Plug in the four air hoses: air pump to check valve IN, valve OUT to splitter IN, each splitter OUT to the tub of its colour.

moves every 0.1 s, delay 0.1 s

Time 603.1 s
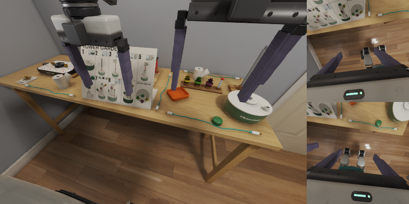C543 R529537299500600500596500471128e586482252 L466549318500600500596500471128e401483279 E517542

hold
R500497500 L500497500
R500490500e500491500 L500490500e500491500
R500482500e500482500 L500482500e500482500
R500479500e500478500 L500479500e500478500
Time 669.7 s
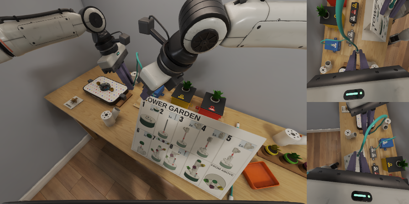C549 R498569322463587532567502574012e597514290 L478586349531595502482508402012e405525293 E500549

R548486519e538504476 L527508508499493494500
R549487519 L526511507499493495500
R549487520501500499500 L525512507500493495500
R548488520 L525514506500492495500e510508505
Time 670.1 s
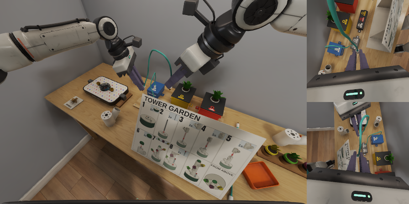C549 R519563330462587532567502575012e613517280 L489591352538592505493508401012e410529296 E500549

R545490519501499499500 L525515506499492495500e512506505
R542495517 L524515506499493495500
R533507515 L524515506500493494500
R522519512500500500500 L524515506500492494500
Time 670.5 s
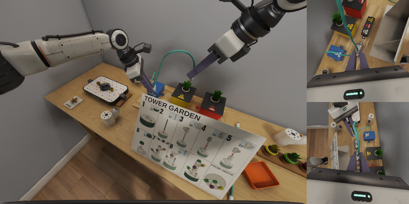C549 R537561338462587532566501575012e620521273 L500597355545589508505507400012e415533298 E500549

R510535508501499500500e506512495 L524515506499493495500
R502546506e504514498 L524515507499493495500
R497551504e502518501 L522517506500492495500
R495553503e500520503 L517518504500492495500
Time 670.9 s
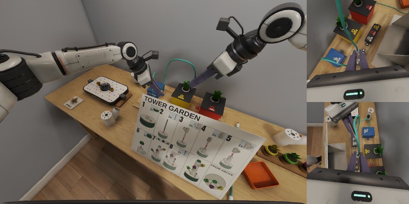C549 R539580341462587532565501576012e622528272 L511605358550586513517505402012e421538300 E500549

R495554503e498517504 L510519502499493495500
R495553504501499500500 L504521501499493495500
R495553504 L498524500499493495500
R495552503 L494525499500494495500
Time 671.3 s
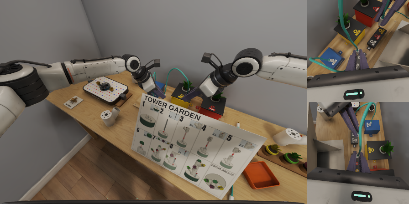C549 R537603343462587532564500577012e621536274 L513613358555582517528501404012e420544299 E500549

R496547503 L492523498500496497500e490511495
R497540503 L493520498500498498500e496507498
R499528502 L496514498500499499500e497505498
R499518501 L497509499e497505498
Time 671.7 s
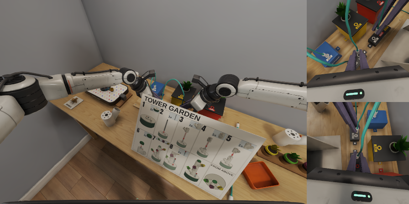C549 R536622344462587532564500577012e618543277 L510623358557580520532500405012e417549297 E500549

R499508501 L498504499
R500502500500499500500
hold
L500500500
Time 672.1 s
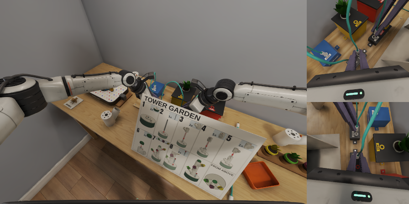C549 R535624344461587532564500577012e618544277 L510624358557580520533500405012e417549297 E500549

hold
hold
R500502500 L500502500
R500504500 L500504500
R500507500 L500507500
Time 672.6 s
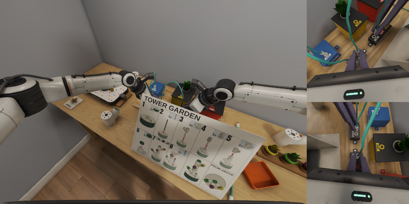C549 R535625344461587532564500577012e618545277 L510624358557580520532500405012e417550297 E500549

R501508501501500499500 L500508500499500500500
R500508500 L500508500
R500508500 L500508500
R500508500 L500508499
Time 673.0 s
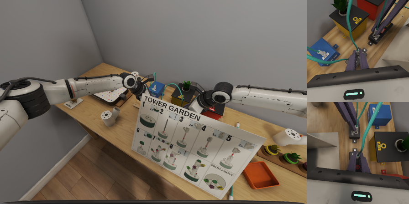C549 R536628344462587533564499577012e617546277 L510628358557580519532499405012e418552297 E500549

R500508499 L500507500500500501500
R501508499 L499508500
R501509500 L499509500
hold
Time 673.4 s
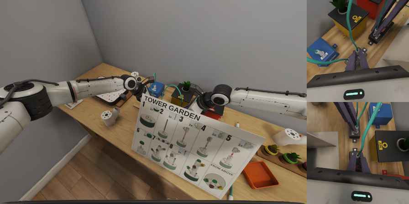C549 R536629344461586533563499577012e617547278 L510629358557580520532500405012e418554297 E500549

hold
hold
hold
R501509499498501499500 L498510499499500502500
R502513498498501498500 L497514498499500503500
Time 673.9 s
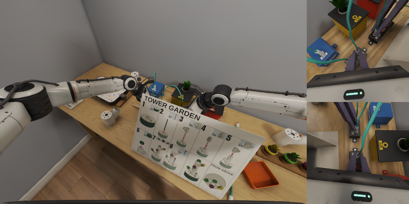C549 R536630344462586533564499577012e617547278 L510630358557580520532500405012e418554297 E500549

R503519497497500498500 L496520498498500505500
R505525496496500497500 L495527497497501506500
R506528495495500497500 L494530496496501506500
R506529495 L493532496
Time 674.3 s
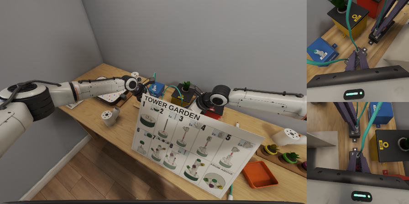C549 R536631346463587533564498577012e616549280 L510631359556580520532501405012e420555298 E500549

R506525495 L493527496
R505522495 L494525496
R503514497497500498500 L496517498497500504500
R502506499499500499500 L498508499498500502500e501497501
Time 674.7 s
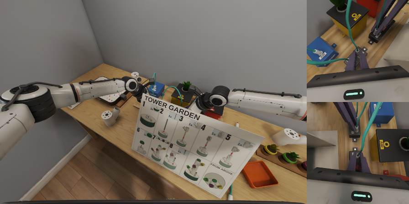C549 R536631345462587533564499577012e616549279 L510632359557580520532501405012e420555298 E500549

R500501500 L500502500499499501500
R500497501500500500500 L501497500500499500500
L501496500
hold
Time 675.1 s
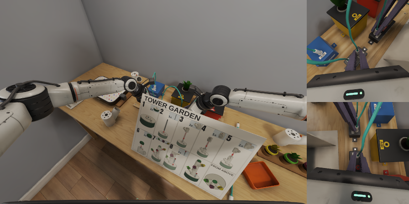C549 R536631344462587532564499577012e617548277 L510631357556580520533500405012e419554296 E500549

hold
R500499499500500500500 L500499499500500500500
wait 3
R500499499500500500511 L500499499500500500510
L500499499500500500507
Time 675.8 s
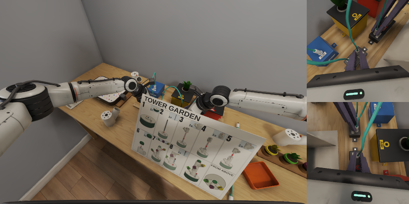C549 R536631344462587532564499577012e616548277 L510632357556580520533500406012e419554296 E500549

hold
hold
hold
L498502500500500500500
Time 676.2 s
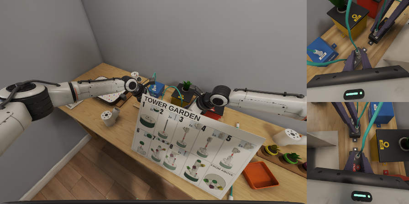C549 R536631344462587532564499577023e617548277 L510631357556580520533500406019e419554297 E500549

R501500500 L499501500
R502496500501500500500 L499498500
R504491498 L498494500500500499500
R508487494 L496492499
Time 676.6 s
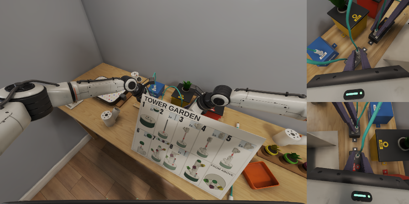C549 R537629343462586533564499577023e618547276 L510630357557580520533500406019e418553296 E500549

R512483491499499499500 L494490498
R516480488499498496500 L491487497
R520478487498496494500 L489486497
R522479487497494491500 L488487497
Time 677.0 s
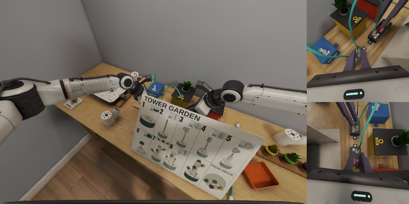C549 R543620339465589531561496579023e623542271 L506625356557580520533500406019e413550296 E500549

R522480487497493489500 L488489498
R522480487497492488500 L486491501
R522480488496492488500 L484494502
R519479489496492487500 L482496502
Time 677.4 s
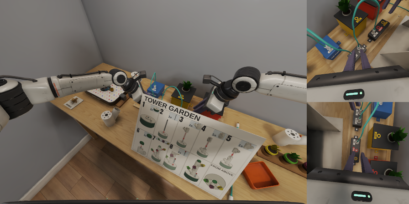C549 R553611333478595523550490586023e625536269 L500620356557580520533500406019e407549294 E500549

R516477490496492487500 L480494501
R513475491496492487500 L479487497500501501500e484489494
R511473492497493487500e492480509 L479479491500502501500
R509472492497493487500e491480510 L480471485500502501500
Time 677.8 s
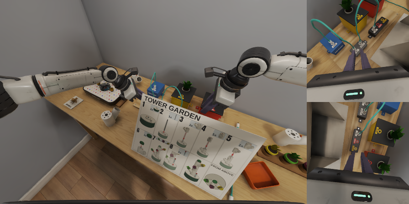C549 R560600329495598517538486592023e623529271 L491614355557580519532501405019e400544290 E500549

R508471492496492487508e489481511 L481464481501502501500
R508471493496492487500e489484511 L482459478501502502500
R508470494496492487500e489484510 L483458476500502502512
R507470494497492488500e488482509 L484457476500502501500
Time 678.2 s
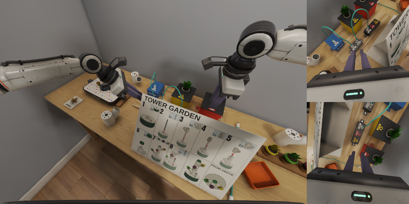C549 R563587326512598513523485596031e618522276 L483597345555581519529503404019e389535283 E500549

R507472493497493488500 L484458475500503501500
R506476494497494490500 L483457475500503501500
R505482496497495492500 L484457476500503501500
R504488498498497494500 L484458476500502502500
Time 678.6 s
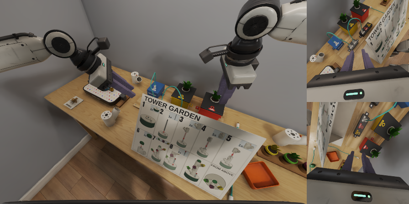C549 R566576324526596510511486598031e614516279 L476578334555582518526504403031e381528274 E500549

R502493498 L485460477500502502500
R501497499500499499500 L486465480500502501500
L489472484500502501500e493488487
L493480490e496491492
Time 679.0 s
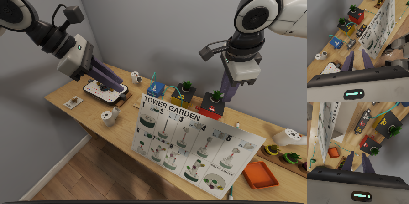C549 R567574323528595510509487599031e613515279 L469563326553583518523506403031e376523267 E500549

L496488494500501500500
L498496497
hold
hold
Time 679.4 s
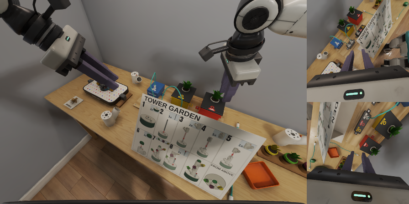C549 R566574323528595510509487599031e613515279 L468560324553583517523506403031e376522266 E500549

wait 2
B500500498
B500500492
B500500481
L501500500 B500500469
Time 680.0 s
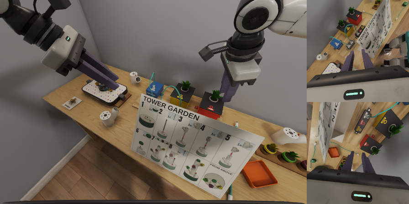C549 R567574323528595510509487599031e613515279 L468560324553583517523506403031e376522266 E500549

B500500458
R501500499500501500500 B500500448
R501500499 L501500500 B500500440
B500500434
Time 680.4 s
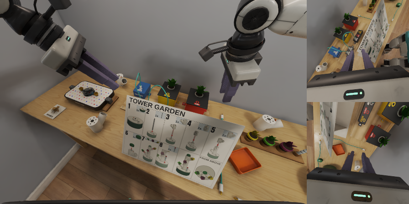C549 R567574323528595510510487599031e613515279 L469560324553583517522506403031e376522266 E500549

L501500501 B500500429
B500500425
B500500423
B500500423
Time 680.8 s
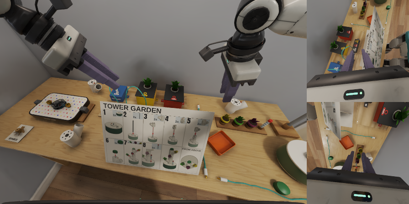C549 R567574323528595510510486599031e613515279 L469560324553583517522506403031e376522266 E500549

B500500425
B500500428
B500500433
B500500440
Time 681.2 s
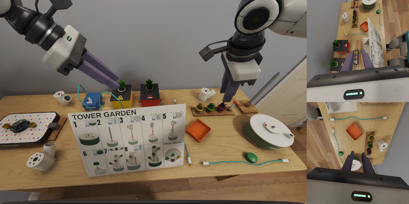C549 R567574323528595510510486599031e613515279 L469560324553583517522506403031e376522266 E500549

B500500449
B500500458
L499500499 B500500468
B500500479
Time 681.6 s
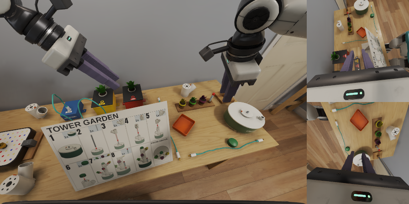C549 R567574323528595510510486599031e613515279 L469560324553583517522506403031e376522266 E500549

R499500500 L499499500 B500500491
R498500501
L499500500
R500500500
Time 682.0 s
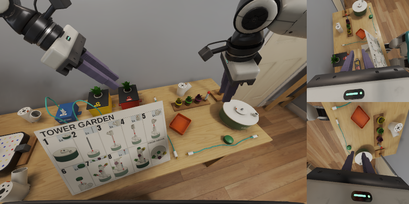C549 R566574323528595510510487599031e613515279 L468560324553583517523506403031e376522266 E500549

hold
hold
hold
R504503499500499499500 L499495497
R509508497500498498500 L499490494
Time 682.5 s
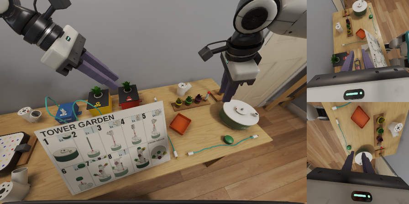C549 R567575323529595510510486599031e613515279 L468559323553583517523506403031e376522266 E500549

R516514494499497496500 L503489490
R522519492499497494500 L509491487499500501500
R528524490499496493500 L517499484
R532528489499494492500 L526509482499501501500
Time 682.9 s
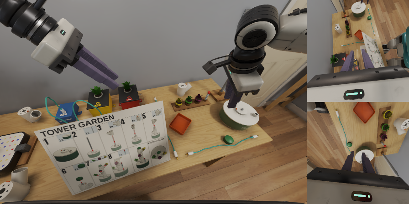C549 R576583320536593511503487599031e618519275 L472556318553583517523505403031e376520266 E500549

R533529488499494491500 L534519482
R533529488499494491500 L539527483e516496519
R533528489499494491500 L540530483499500500500
R533528489499494491500 L540529483499500501500
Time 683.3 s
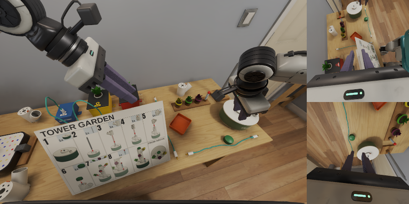C549 R591596315547587514492489599031e624526269 L488567310552584516522505403031e383519275 E500549

R533529488499494491500e509510486 L540529483499501501500
R533529488499494491500 L540530483499501500500
R532528489499494491500 L540530484499500500500e535501527
R532529490499494491500 L540529483499500500500e538500526
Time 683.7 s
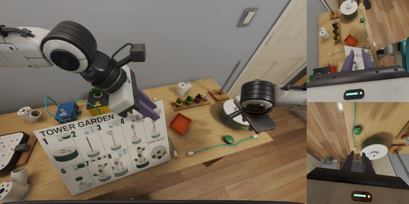C549 R606608310557580517482492598031e629530262 L506580303551585514521503402031e397519287 E500549

R531530494499495491500 L540529483499500500500
R529531498499495491500 L540530483499500501500
R526531502499494492500 L540530484
R522530505499494493500e498518501 L540529484499501500500
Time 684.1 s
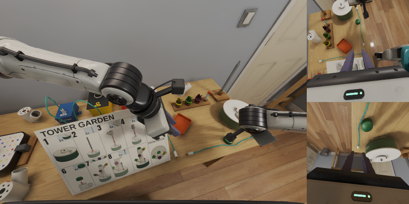C549 R619622308566572521473497596031e630536261 L524593296550586512521502402031e417522298 E500549

R517524505499496494500e497518503 L538530485
R512518504500497495500e499513501 L536531487499500500500
R507510503e499508500 L530532492
R503505501500499499500e500505499 L523532498499500500500
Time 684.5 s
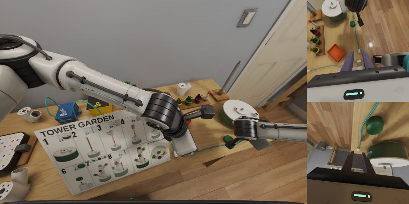C549 R624631310570567524468500595031e629542261 L540607290549586511520501402031e436531302 E500549

Re501503498 L513529503
R500500500 L506523506500500501500
L503514505
L500507503
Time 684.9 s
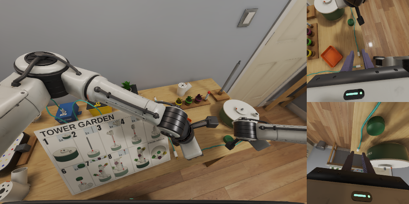C549 R625631310570567524468500595031e629543261 L544617292548587510520500402031e441538302 E500549

hold
hold
hold
R503503501
